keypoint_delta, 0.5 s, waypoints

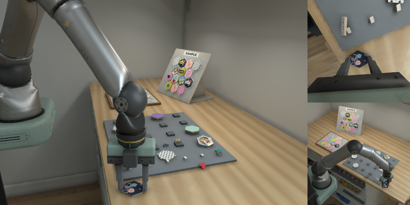R -53 393 524, 0 100 0, 100 0 -2, 49. Camera 1230, 0 32 95, 100 0 0

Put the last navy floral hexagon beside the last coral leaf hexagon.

R500446560508499501494499501
